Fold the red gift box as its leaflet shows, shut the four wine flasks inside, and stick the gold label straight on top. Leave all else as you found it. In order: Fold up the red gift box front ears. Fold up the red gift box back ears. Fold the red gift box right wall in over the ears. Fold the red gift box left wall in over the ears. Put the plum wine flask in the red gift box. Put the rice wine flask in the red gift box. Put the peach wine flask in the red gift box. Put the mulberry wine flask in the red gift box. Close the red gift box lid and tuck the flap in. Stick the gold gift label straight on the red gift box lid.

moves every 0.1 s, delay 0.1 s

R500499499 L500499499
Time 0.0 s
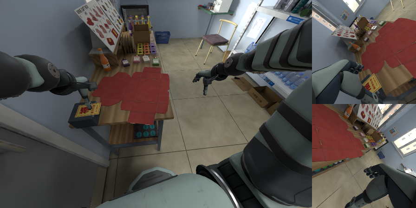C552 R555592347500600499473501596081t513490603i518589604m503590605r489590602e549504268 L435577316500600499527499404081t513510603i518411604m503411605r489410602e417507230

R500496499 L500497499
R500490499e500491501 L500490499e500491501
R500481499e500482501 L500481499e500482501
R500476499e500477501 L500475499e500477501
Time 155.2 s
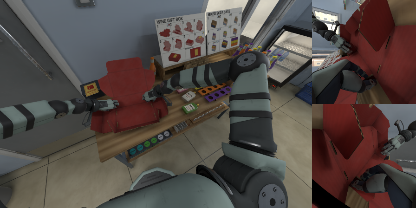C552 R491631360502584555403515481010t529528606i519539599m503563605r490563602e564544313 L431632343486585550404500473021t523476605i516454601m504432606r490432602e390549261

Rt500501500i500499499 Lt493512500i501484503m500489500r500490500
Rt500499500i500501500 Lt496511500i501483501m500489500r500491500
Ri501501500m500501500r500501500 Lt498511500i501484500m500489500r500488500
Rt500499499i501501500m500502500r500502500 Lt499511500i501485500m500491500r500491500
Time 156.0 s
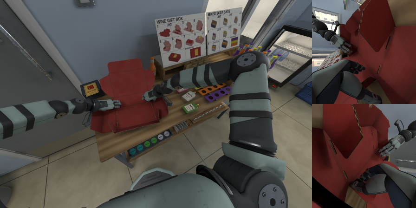C552 R491631360502584555403514481015t529526605i520541600m503565605r490565602e564544313 L431632343486585550404500473080t513506604i517417606m503410606r490410602e390549261

Rt489487499i500518504m500512500r500511500 Li500496499
Rt490488499i498519502m500512500r500511500
Rt493488499i498518501m500512500r500511500
Rt496489500i498515500m500510500r500511500
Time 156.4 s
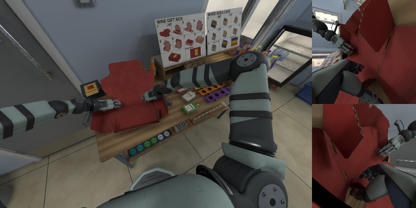C552 R491631360502584555403514481045t517513605i520562605m503579605r490578602e564544313 L431632343486585550404500473081t513511603i517411604m503410606r490410602e390549261

Rt498489500i499513500m500507500r500508500
Rt499491500i499511500
Rt500493500i499509500r500502500
Rt500492499i500506499
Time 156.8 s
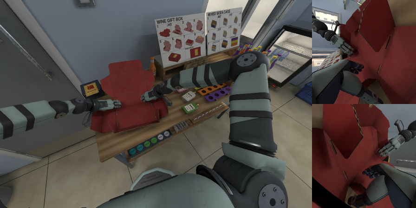C552 R491631360502584555403514481073t513500605i518581605m503589605r490589602e564544313 L431632343486585550404500473081t513511603i517411604m503410606r490410602e390549261

Rt500493499i500504499
Rt499494499i500504499
Ri500502500
Ri500501500
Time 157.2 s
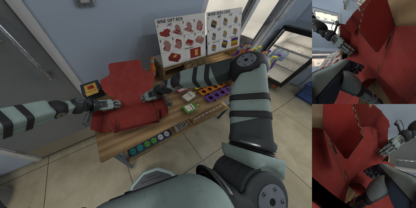C552 R491631360502584555403514481081t513491604i518588604m503589605r490590602e564544313 L431632343486585550404500473081t513511603i517411604m503410606r490410602e390549261

hold
R501499500t500502501i500496501m500498500r500498500 L500498499
R501498500499500499500t500505501i500492501m500494500r500494500 L501493497498500500500
R502496501498501499500t500508501i500490501m500491500r500491500 L502486495495500499500
R503493503496501498500t500511501i500490500m500490500r500490500 L503474492490500497500
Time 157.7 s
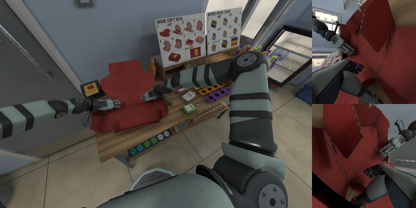C552 R491631360502584554403515481081t512490603i518586605m503588605r490589603e564544313 L431631342486586550404500473081t513511603i517411604m503410606r490410602e390548260

R505491504493501497500t500510501i500490500m500489500r500490500 L504466490486500495500e505484495
R505488505491501496500i500489500m500489500r500489500 L507464489484499494500e506485497
R506487507490501496500t500503499i500489500m500489500r500489500 L511469490484498493500
R506489507491501496500t500503498i500496500r500489500 L517477493486495492500
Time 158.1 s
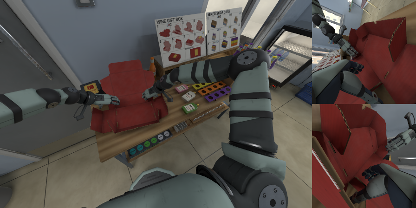C552 R493628362507588546403517481057t512503606i518571606m503574605r490575603e562542313 L433619338491594533404501472081t513511603i517411604m503410606r490410602e392541258

R505491505492501496500t500506499i500496500m500495500r500496500 L523486496488492491500
R504493503495501497500t500509500m500496500r500496500 L529494497490489491500
R502495501497501499500t500501500m500499500 L532500498491487491500
Rt501513499i500491499m500494499 L533504499492486491500
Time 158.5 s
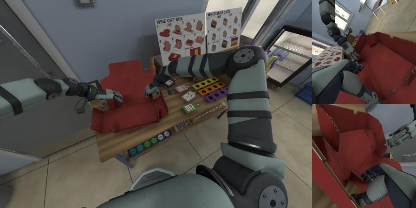C552 R495625364512593536404520480044t512509605i518565606m503566605r490566603e559540312 L442613336501599515408506461081t513511603i517411604m503410606r490410602e395539259

Rt500501500i500499500m500499500 L531508500493486492500
Rt500504500 L529515502494486495500
L527523503495485499500
L525533505495484503500
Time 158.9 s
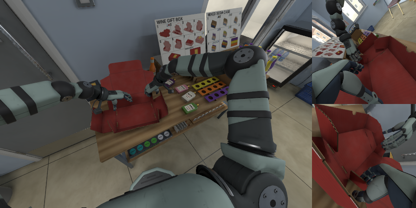C552 R495624364512593535404520481036t513514605i518562605m503563605r490564603e559540313 L455616336509599505419510443081t513511603i517411604m503410606r490410602e397542264

L523538506496485506500e524513528
L518537505497488506500e523515526
L513533503498491505500e519515521
L506527501499495503500
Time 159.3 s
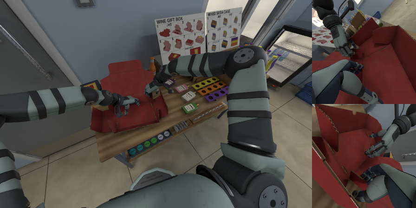C552 R495624364512593535404520481036t513515605i518563606m503564605r490564603e559540312 L464631338502600499432501426081t513511603i517411604m503410606r490410602e406546275

L502522500500498501500
L499519500
L500517499
L499517498m500499500
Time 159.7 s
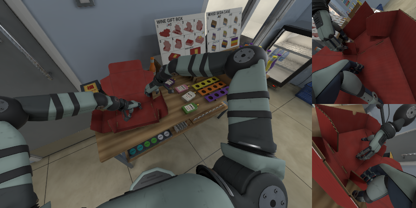C552 R495624364512593535404520481036t513515605i518563606m503564605r490564603e559540313 L466640339500600499436499423081t513511603i517411604m504411605r490410602e409551279

L498517497
L498517497m500498501
L498516497496500503500m500498502
Lt500498501m499498502
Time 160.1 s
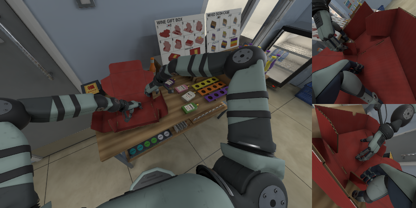C552 R495624365512593535404520481036t513515605i518563606m503564605r490564603e559541314 L466641341501600502436503423081t513512602i517411604m504413604r490410602e409553281

Lt500497501
L497516496t500496501
Lm499497502
R500500502 Lt498495502m499496503
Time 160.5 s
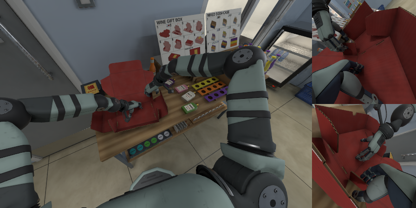C552 R495624365512593535404520481036t513515605i518563606m503564605r490564603e559541314 L466641341501600503436503423081t512513602i517411604m504413604r490410602e409553281

R500501503 Lt500495502
Lt498494502m499495503
Lt502494501m499493502
hold
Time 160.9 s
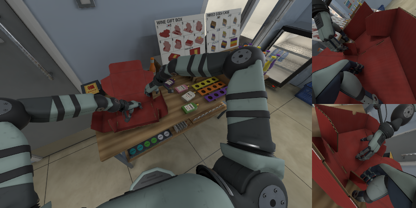C552 R495624366512593535404520481036t513515605i518563606m503564605r490564603e558541315 L466641341501600503436503423081t512512603i517411604m504413605r490410602e409553281

hold
Lt501493502m498493501
Lt501493502m498493501
hold
hold
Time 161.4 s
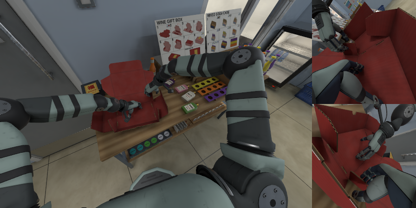C552 R495624366512593535404520481036t513515605i518563606m503564605r490564603e558541315 L466641341501600503436503423081t513511603i517411604m504412606r490410602e408553281

Lt501492502m497492500
hold
Lm497492499
Lt501493502m497492499
Lm497492499
Rt501501500i500499500
Rt505514500i500490501 Lt501492502
